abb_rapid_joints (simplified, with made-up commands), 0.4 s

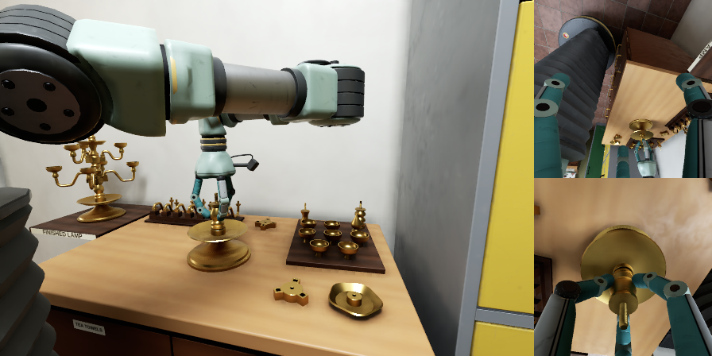R joints 35 90 -36 128 -125 108 60, 311 -436 1011, -1 1 -100, -56 83 1, 28, tips 0 -21 146, 19 11 146, -19 12 146. L joints 89 30 -64 106 -116 125 40, 430 73 1153, -14 -28 -95, 99 4 -15, 142, tips 0 82 147, 71 -41 147, -71 -41 147. Torso joints 431. Base. Camera -272 -296 1198, 89 -42 -18, -43 -90 -2
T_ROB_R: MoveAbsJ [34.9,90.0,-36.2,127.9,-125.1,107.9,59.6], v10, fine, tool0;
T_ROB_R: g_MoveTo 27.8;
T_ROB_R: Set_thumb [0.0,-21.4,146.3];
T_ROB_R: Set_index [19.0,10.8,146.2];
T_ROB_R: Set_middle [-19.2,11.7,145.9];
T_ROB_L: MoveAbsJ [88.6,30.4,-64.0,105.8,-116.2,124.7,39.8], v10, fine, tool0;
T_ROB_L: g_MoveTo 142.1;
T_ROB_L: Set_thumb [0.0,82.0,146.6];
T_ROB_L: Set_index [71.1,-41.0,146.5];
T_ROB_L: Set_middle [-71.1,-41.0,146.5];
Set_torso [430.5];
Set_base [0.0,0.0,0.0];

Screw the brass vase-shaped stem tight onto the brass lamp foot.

T_ROB_R: MoveAbsJ [34.0,90.0,-35.3,128.0,-124.9,107.5,124.2], v10, fine, tool0;
T_ROB_R: g_MoveTo 13.2;
T_ROB_R: Set_thumb [0.0,-4.9,138.7];
T_ROB_R: Set_index [-0.1,-0.9,135.3];
T_ROB_R: Set_middle [-0.4,-0.6,135.4];
T_ROB_L: MoveAbsJ [88.6,30.5,-64.0,105.7,-116.2,124.7,39.7], v10, fine, tool0;
Set_base [0.1,0.0,0.0];
